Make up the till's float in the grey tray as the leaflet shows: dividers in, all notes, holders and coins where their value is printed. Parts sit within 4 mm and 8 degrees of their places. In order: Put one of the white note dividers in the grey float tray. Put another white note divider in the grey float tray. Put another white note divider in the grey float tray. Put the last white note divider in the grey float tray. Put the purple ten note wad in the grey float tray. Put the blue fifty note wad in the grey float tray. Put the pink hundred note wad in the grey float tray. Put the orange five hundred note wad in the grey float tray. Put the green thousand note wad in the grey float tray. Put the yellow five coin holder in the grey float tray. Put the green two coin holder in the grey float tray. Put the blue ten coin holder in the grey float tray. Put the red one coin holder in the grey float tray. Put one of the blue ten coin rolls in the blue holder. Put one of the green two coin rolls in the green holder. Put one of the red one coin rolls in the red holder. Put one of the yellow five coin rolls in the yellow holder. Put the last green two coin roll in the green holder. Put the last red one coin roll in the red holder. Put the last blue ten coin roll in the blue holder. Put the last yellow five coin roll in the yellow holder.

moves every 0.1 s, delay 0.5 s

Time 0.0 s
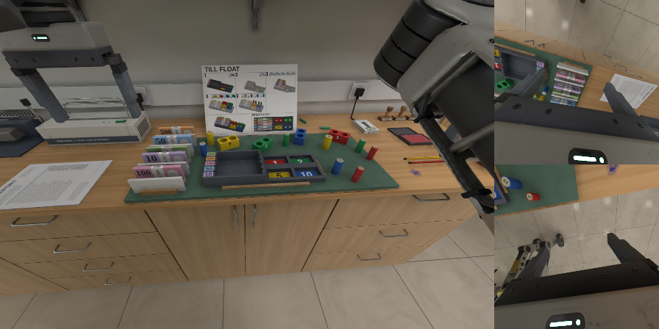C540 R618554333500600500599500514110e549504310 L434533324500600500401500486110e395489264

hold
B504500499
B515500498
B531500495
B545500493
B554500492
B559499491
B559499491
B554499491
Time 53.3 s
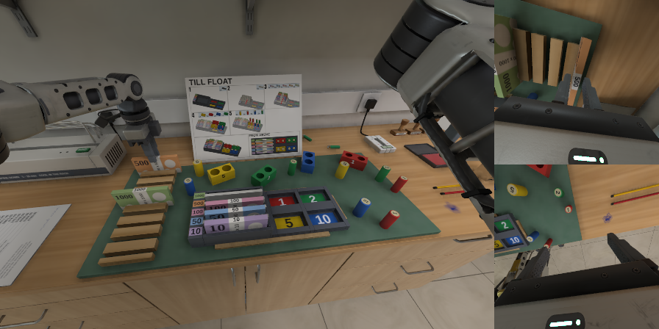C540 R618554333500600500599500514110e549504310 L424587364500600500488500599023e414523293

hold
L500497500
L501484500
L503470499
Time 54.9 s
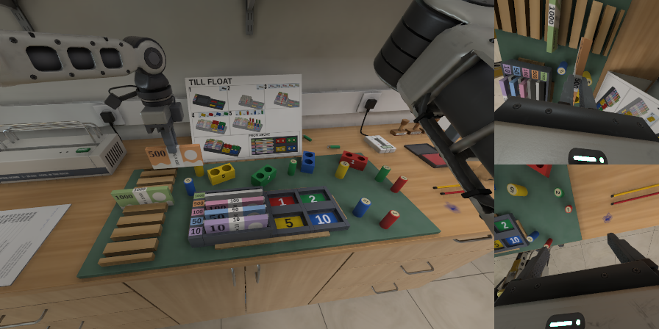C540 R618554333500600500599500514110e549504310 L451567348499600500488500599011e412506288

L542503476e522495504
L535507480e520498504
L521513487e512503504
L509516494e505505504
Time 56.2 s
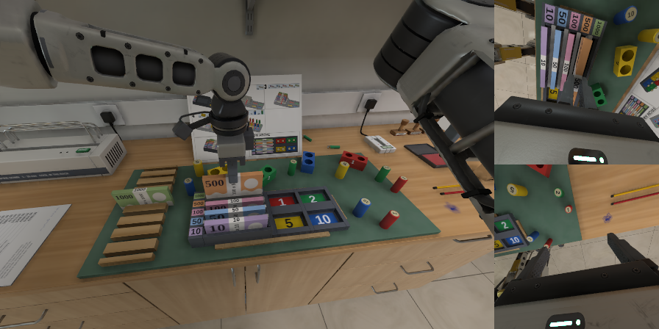C540 R618554333500600500599500514110e549504310 L490571326500600500488500599011e429500292

L500521500
L500520500
L500520500
L500518500e503507503
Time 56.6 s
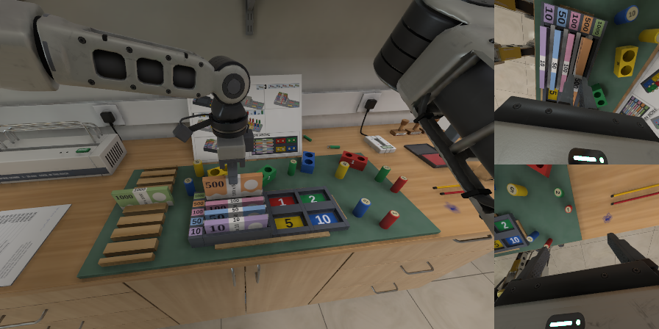C540 R618554333500600500599500514110e549504310 L490573326500600500488500599011e429501292

L500513500e502503501
L500508500500500500510
L500503500500500500505
hold
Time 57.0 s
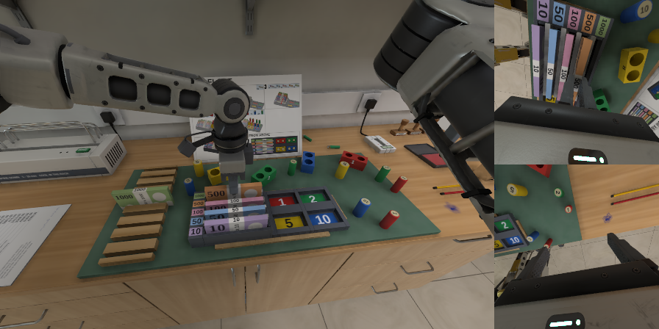C540 R618554333500600500599500514110e549504310 L490582326500600500488500599011e429505294

hold
hold
L500498500
L499494500
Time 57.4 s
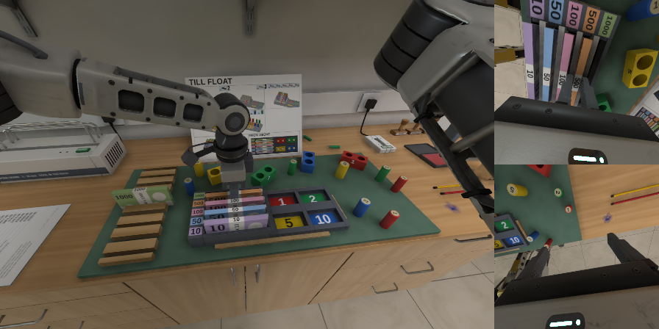C540 R618554333500600500599500514110e549504310 L490587326500600500488500599021e430507295

L496486500
L490479500
L475479501
L460485502500500500507e467489486
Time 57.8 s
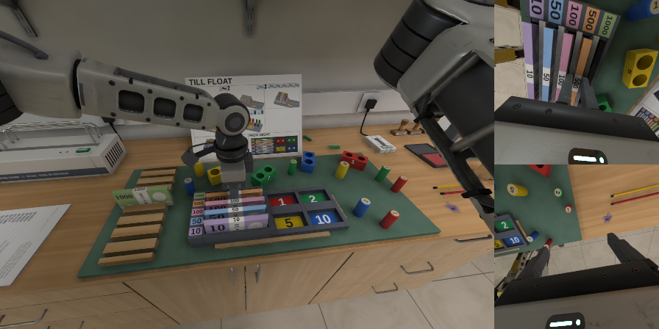C540 R618554333500600500599500514110e549504310 L490587326500600500488500599016e430507295

L450490503
L447493503
L445496503
L445498503e464502479
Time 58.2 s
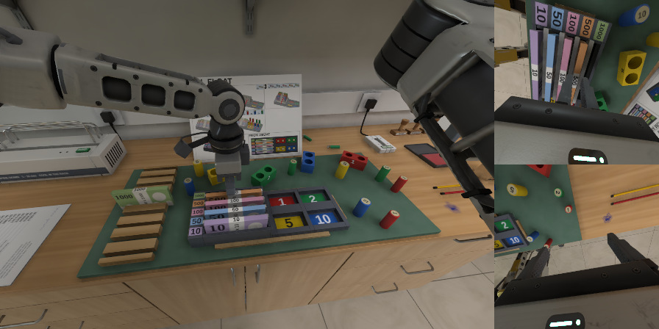C540 R618554333500600500599500514110e549504310 L487580326500600500488500599016e427505293

L445500504e467503478
L446502503e470505478
L447505503e473507479
L452507503
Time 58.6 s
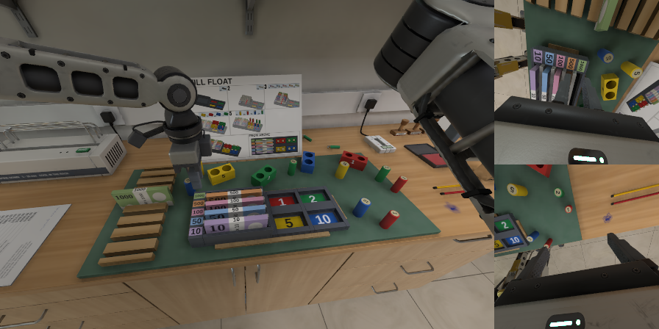C540 R618554333500600500599500514110e549504310 L466576327500600500488500599023e411503286

L464513502
L477517501
L489511501
hold
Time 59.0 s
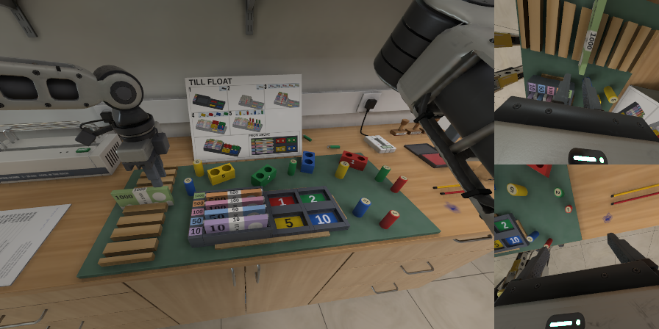C540 R618554333500600500599500514110e549504310 L442576328500600500488500599023e397504277

L500500500
hold
L501502500
L501506500
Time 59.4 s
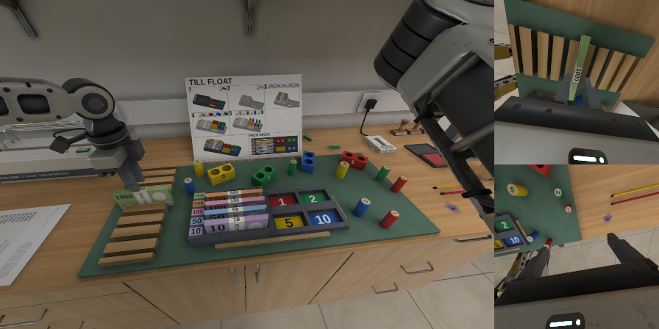C540 R618554333500600500599500514110e549504310 L428582329500600500488500599023e389509271

L500511500
L500514500
L500513500
L500508500
hold
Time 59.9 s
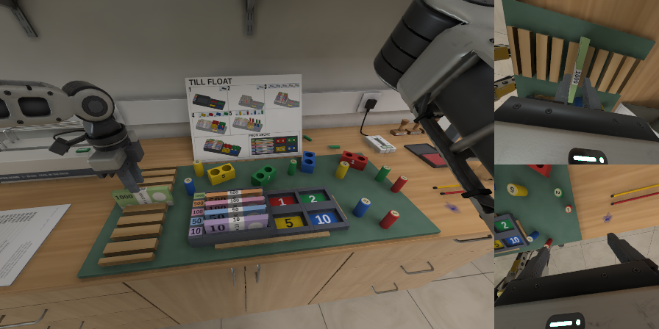C540 R618554333500600500599500514110e549504310 L428582329500600500488500599023e389509271

hold
L500500500500500500477
hold
hold
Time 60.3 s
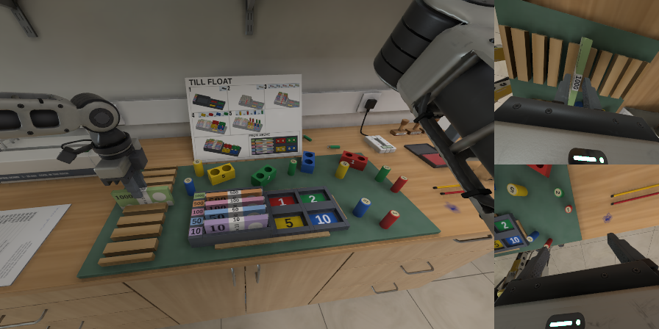C540 R618554333500600500599500514110e549504310 L428588329500600500488500599023e389512272

hold
L500497500
L501485500e501491498
L504473501e502486497
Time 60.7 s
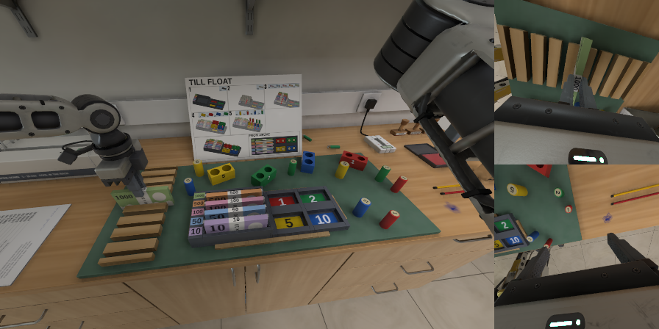C540 R618554333500600500599500514110e549504310 L428588329500600500488500599011e389512272

L516470501e508485502
L530475502e514487509
L542479502e522487516
L549482502e527487519
L551484502e530489520
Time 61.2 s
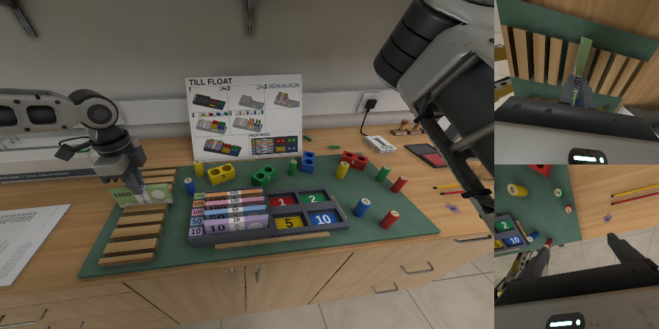C540 R618554333500600500599500514110e549504310 L429584329500600500488500599011e389511272

L552486502e533490519
L553488503e536492519
L553490503e538493518
L553492502e539495517
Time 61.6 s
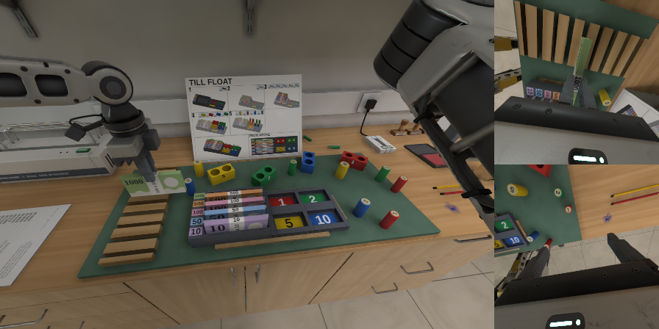C540 R618554333500600500599500514110e549504310 L442574330500600500488500599011e395505275

L551495502e539499515
L545498502e536501512
L536504502e530503509
L522510501
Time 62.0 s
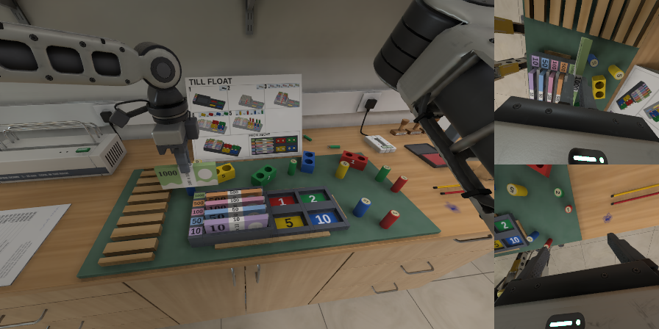C540 R618554333500600500599500514110e549504310 L465568331500600500488500599011e409500284

L509515500
L502511500
hold
hold
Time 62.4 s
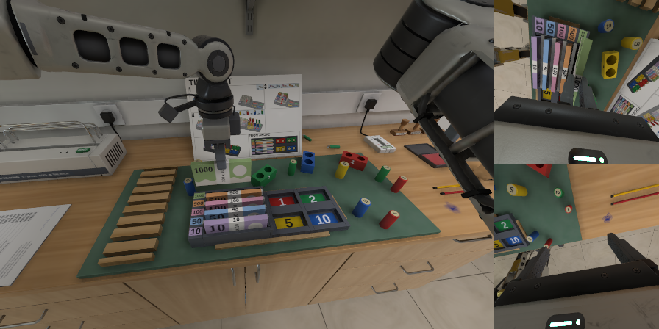C540 R618554333500600500599500514110e549504310 L485567332499600500488500599011e426499291

hold
hold
L499502500
L500505500
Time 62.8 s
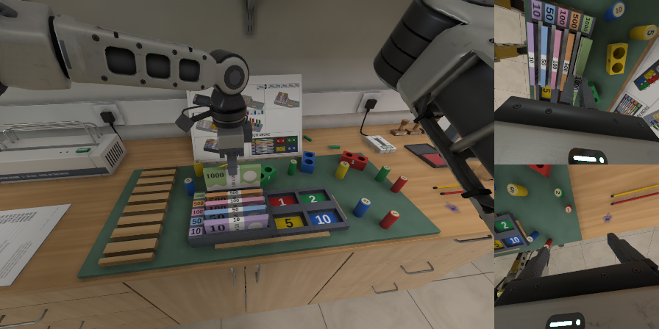C540 R618554333500600500599500514110e549504310 L490571332500600500488500599011e431502293

L500512500
L500518500
L500521500
L500520500
L500519500e502507503
L500519500e502506502
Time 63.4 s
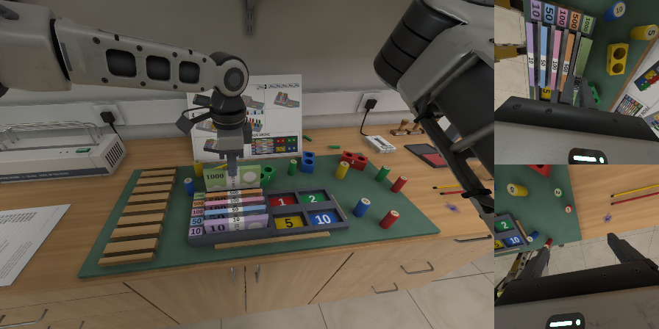C540 R618554333500600500599500514110e549504310 L489572332500600500488500599011e431502293

L500514500
L500508500500500500510
L500503500500500500505
L500500500
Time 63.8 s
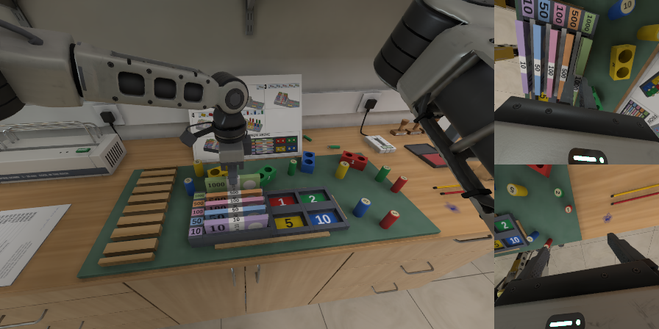C540 R618554333500600500599500514110e549504310 L489581332500600500488500599011e431507295

L500498500
L500494501
L499486502500499500500
L497480505500498500500
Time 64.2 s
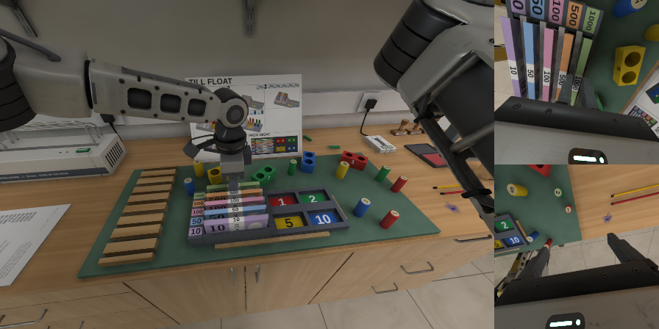C540 R618554333500600500599500514110e549504310 L489587332500600500488500599021e432509295

L493484515500494500500
L488492525500489500540
L484501534500486500540e506507503
L482508538500484500527e510512505
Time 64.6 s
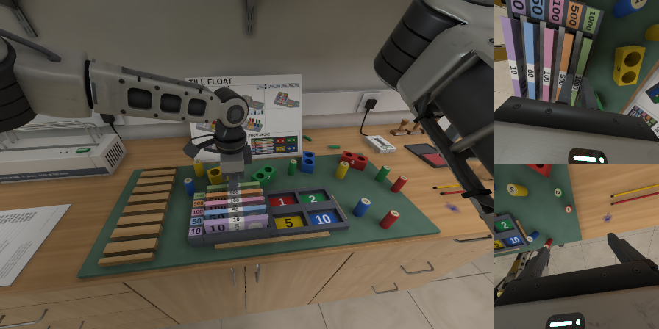C540 R618554333500600500599500514110e549504310 L489586332500600500488500599016e432509295

L483514538500485500500
L484518534501486500500
L488521525501490500500
L493521514501494500500
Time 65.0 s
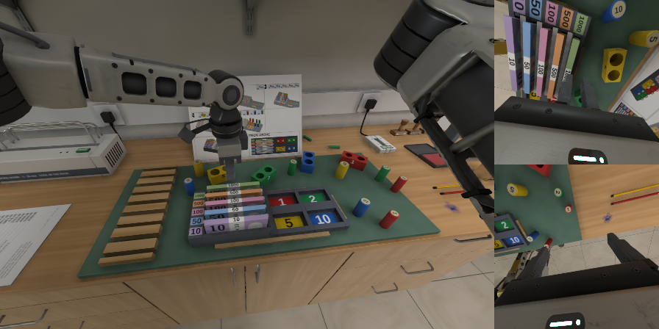C540 R618554333500600500599500514110e549504310 L486579338500600500479500598031e431508295

L497514506
hold
hold
hold
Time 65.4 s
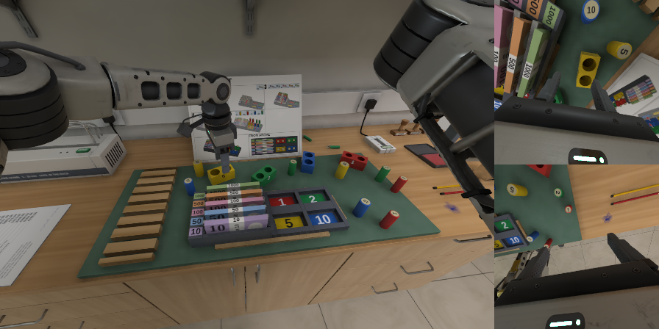C540 R618554333500600500599500514110e549504310 L479585354500600500458500591058e436515298

L500507500
L500514500
L500517500
L500515500
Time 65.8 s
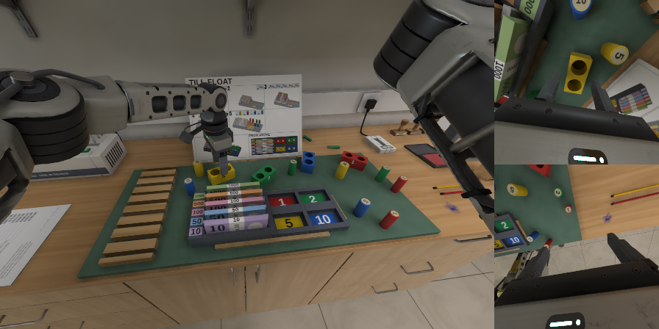C540 R618554333500600500599500514110e549504310 L477591358500600500453500588058e438521299

L500509500
hold
hold
L500500500500500500460
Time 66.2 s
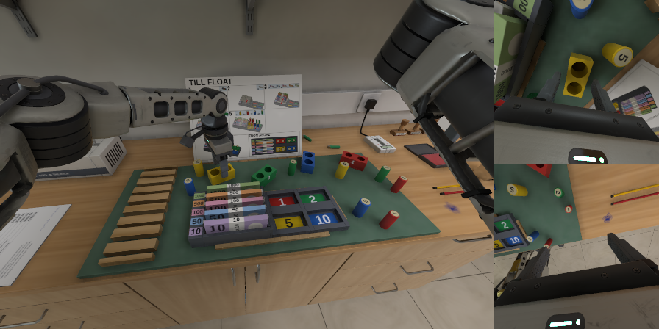C540 R618554333500600500599500514110e549504310 L477594358500600501453500588058e438522299

L500500500500500500460
L500500500500500500460
hold
L500498500
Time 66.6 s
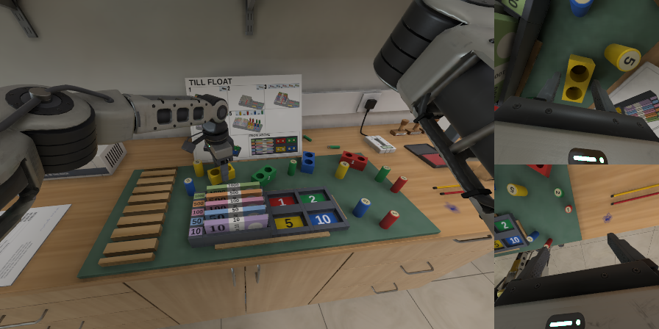C540 R618554333500600500599500514110e549504310 L477598358500600501453500588058e438525299

L501485499e502487500
L503470498e500479498
L511462491500502500500
L520464481499505500500
L530470474499507500500
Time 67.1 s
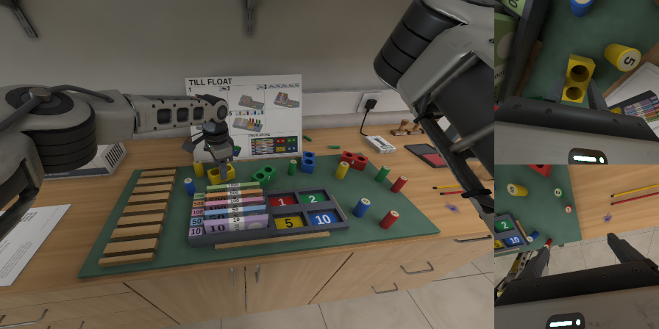C540 R618554333500600500599500514110e549504310 L477597358500600501453500588039e438525299

L536476469500508500500
L539482466500508500500e511480495
L539486465500508500500e515482495
L540491464499509500500e518487496
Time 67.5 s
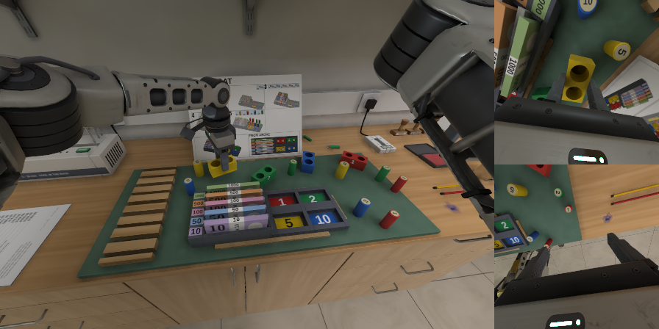C540 R618554333500600500599500514110e549504310 L480585355500600501455500589039e438517298

L541494464499509500500
L541499464500509500500
L540505464500509500500
L538512466500508500500e526502497
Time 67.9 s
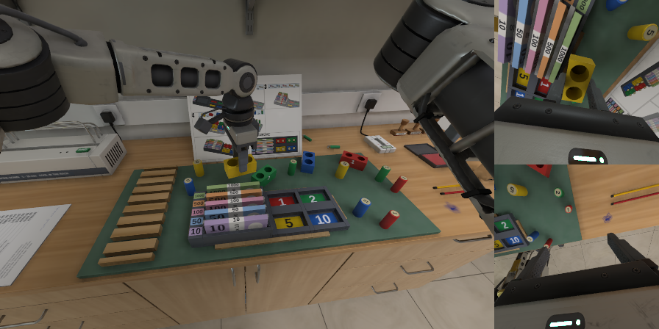C540 R618554333500600500599500514110e549504310 L496575342500600501466499594039e440508296

L534518471500507499500e525505498
L523526480500505499500e519510500
L512531489
L504529496
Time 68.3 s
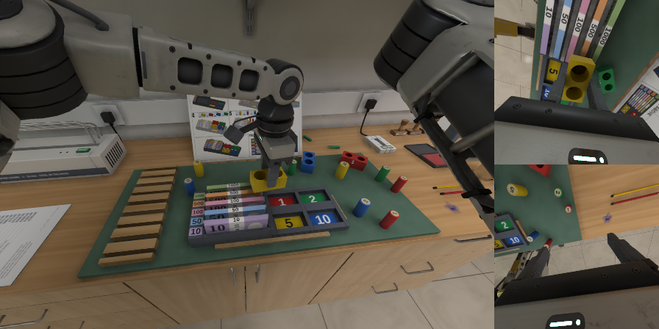C540 R618554333500600500599500514110e549504310 L513574326500600500478499598039e449504295

L501522499
L500512500
L500504501500501500500
hold
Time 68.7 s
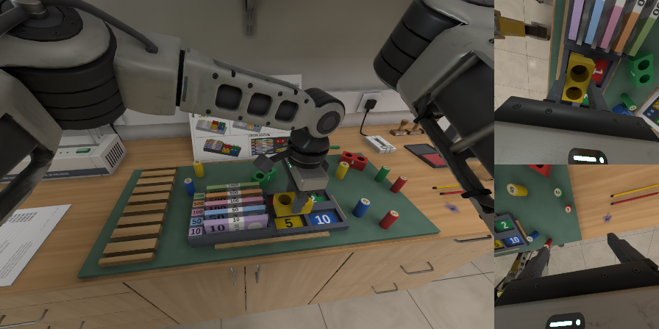C540 R618554333500600500599500514110e549504310 L525583316500600500487500599039e459506294

hold
L499501500
L499504500
L499509500
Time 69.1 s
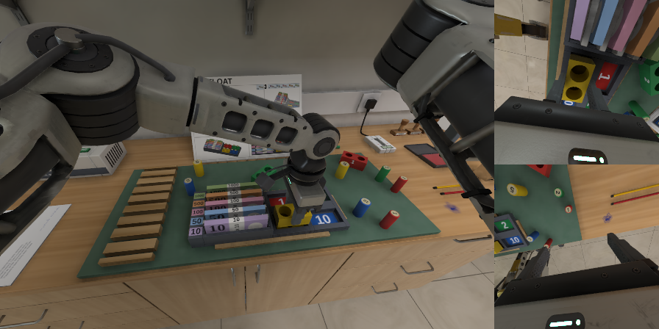C540 R618554333500600500599500514110e549504310 L526591315500600500487500599039e461512295

L500512500
L500510500e499509502
L500506500500499500510e498511503
L500503500500499500509
hold
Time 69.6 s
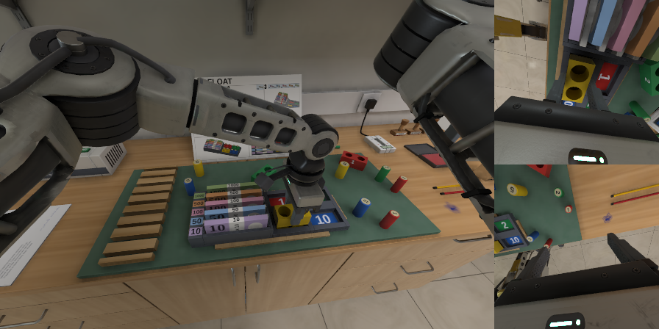C540 R618554333500600500599500514110e549504310 L526592315500600500488500599039e461512295

hold
hold
L500498500
L500494500
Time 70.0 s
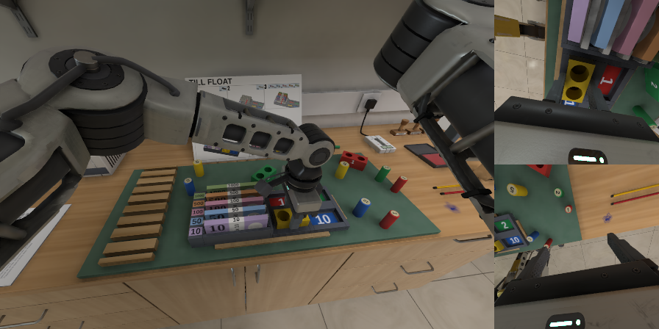C540 R618554333500600500599500514110e549504310 L526596315500600500487500599050e460516296

L498483500
L494473499
L481470497
L467473495e465475498
L456477495e457477497
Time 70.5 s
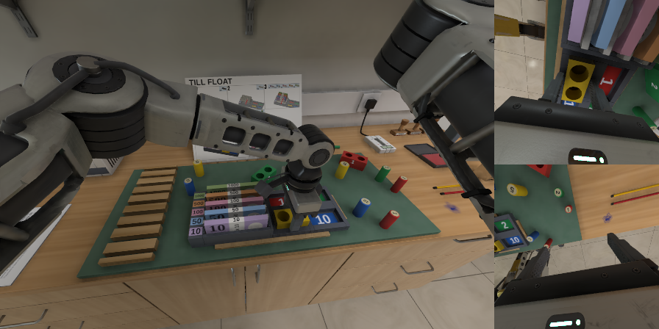C540 R618554333500600500599500514110e549504310 L526596315500600500487500599048e460516296

L451481493e452480494
L448485492e450483491
L446487492
L446489493
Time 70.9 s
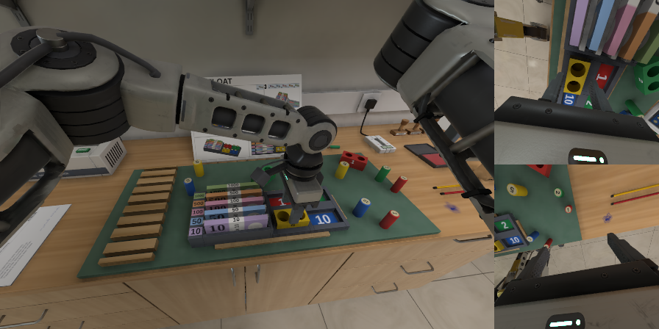C540 R618554333500600500599500514110e549504310 L522586314500600500487500599048e455511296

L446491493
L446492492e452495478
L446492492e453496474
L446493492e454500471
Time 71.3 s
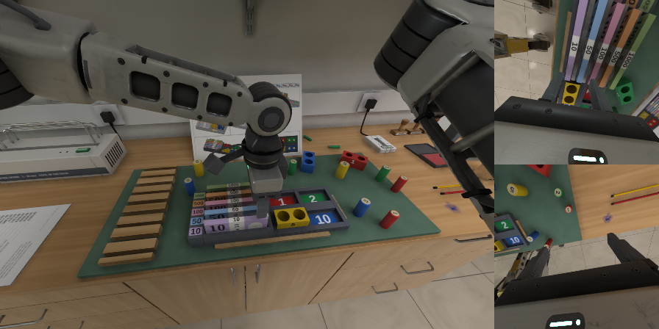C540 R618554333500600500599500514110e549504310 L502578312501600501487499599048e435501293

L446494493e455504468
L446495493e458506466
L446495492e460509463
L446496492e463512461
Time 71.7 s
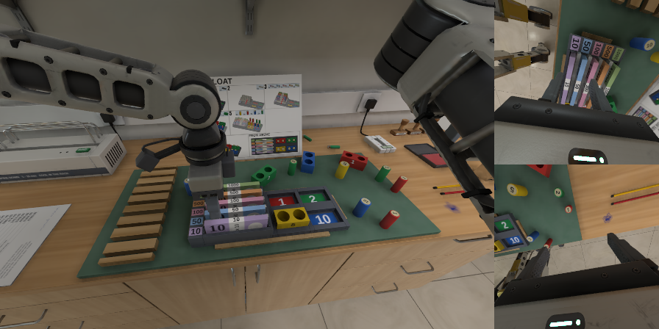C540 R618554333500600500599500514110e549504310 L479573308501600501487499599048e413499285

L445497493e467515459
L445497493e472516459
L446498492
L446499492
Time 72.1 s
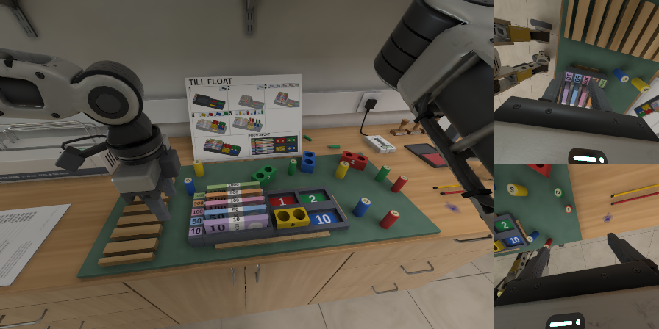C540 R618554333500600500599500514110e549504310 L456570305501600501487499599048e394500272

L446500493
L447502494
L451504494
L463509495
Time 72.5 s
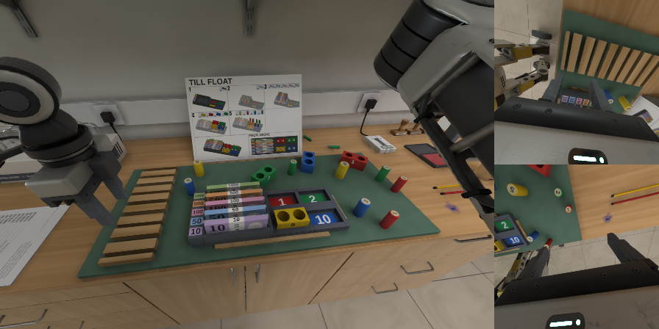C540 R618554333500600500599500514110e549504310 L433569302501600501487500599048e379506254

L476512497
L488509499
hold
hold
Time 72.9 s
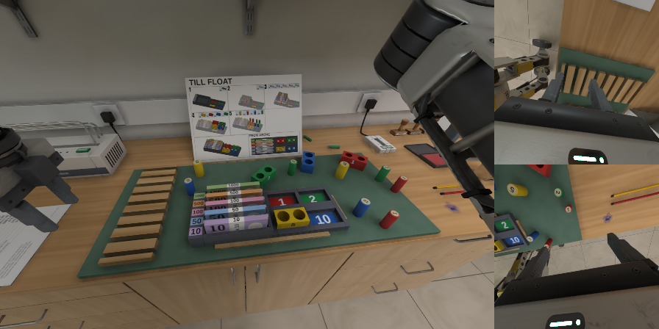C540 R618554333500600500599500514110e549504310 L410569298501600501487500599048e371516237

hold
L499500500
R501499500
R502498499499501499500 L500500500
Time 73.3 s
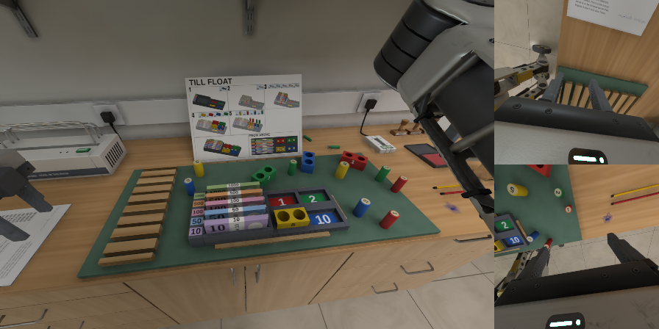C540 R618554333500600500599500514110e549504310 L399573296501600500487500599048e370522230

R504497498498501497500
R506495498497501496500
R508494497497502496500e501506502
R509492496496503495500e502508503
R510490496496503494500e501509503
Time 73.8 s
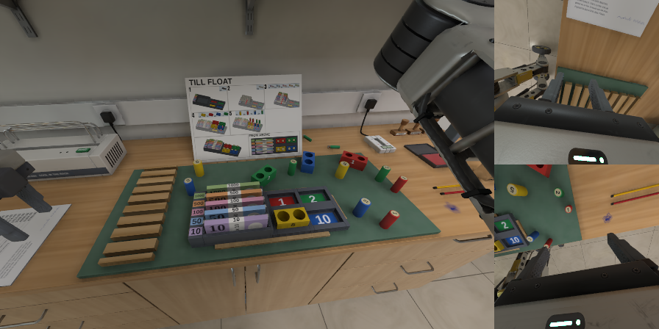C540 R618554333500600500599500514110e549504310 L399573297500600500487500599048e370522230

R510489496495503492500e501509503
R511487495494504491500e501510503
R511485495493505490500e501511503
R511483495492505489500e502511503
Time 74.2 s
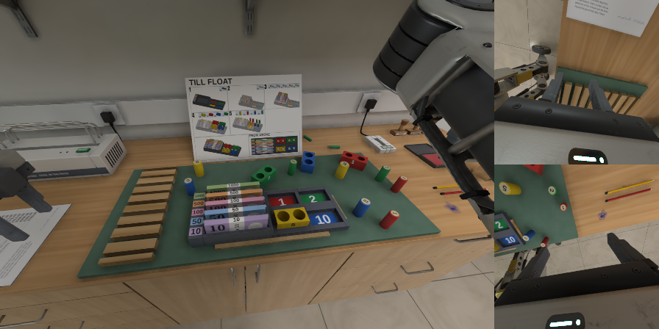C540 R620552332505600496599495512110e550505310 L399573297500600500487500599048e370522230

R511481495492505488500e502513503
R509479496492505487500e501513503
R507478497491505486500e501516503
R506476498490506484500e502518503
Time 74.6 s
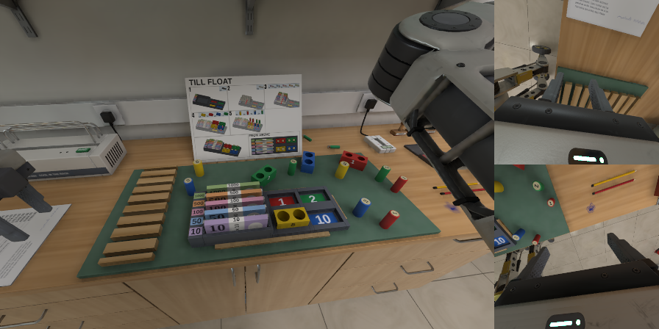C540 R625547330516598488599485507110e550509312 L399573297500600500487500599048e370522230

R504475499489506482500e504518504
R501474501489506481500e501520502
R496474503489506480500e501520502
R493473506488507479500e503521500
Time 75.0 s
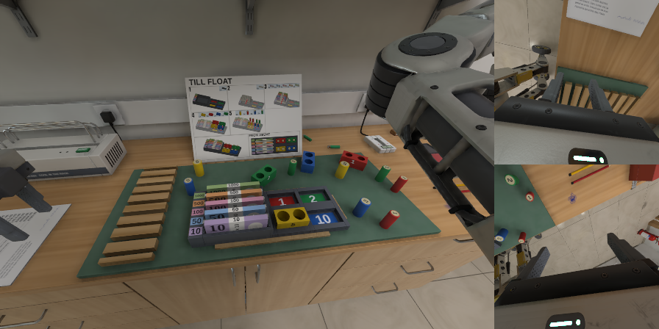C540 R629539328531592475595469503110e551514313 L399573297500600500487500599048e370522230

R489474509488506477500e503521501
R485476511487506475500e501523499
R479479513487505474500e503526499
R475482516488504472500e503527498
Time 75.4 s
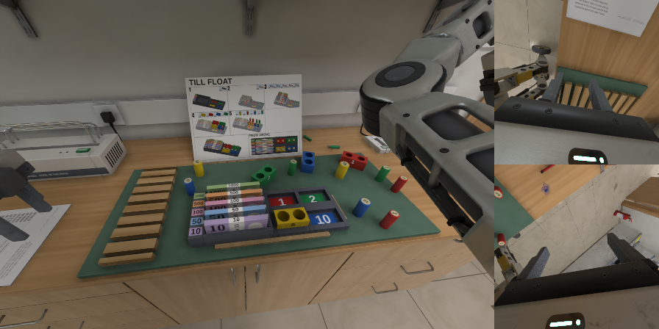C540 R631528328550576459584445501110e552522314 L399573297500600500487500599048e370522230

R470486518488504470500e502525498
R465488519487504468500e503525496
R458486516487504463500e504527496
R449479511489505456500
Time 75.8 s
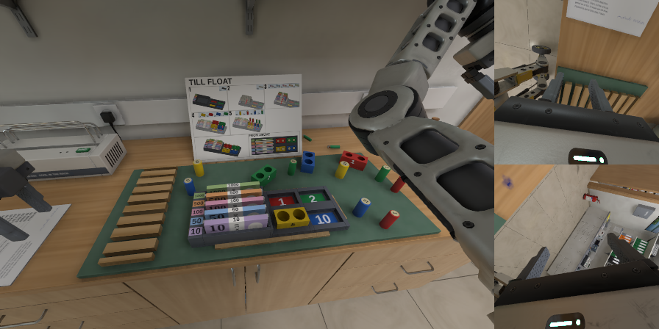C540 R626517331567547442561421507110e553531315 L399573297500600500487500599048e370522230

R437473506491506449500
R426473503493506446500
R419482502495504446500e506520493
R413495502496503447500e504518493
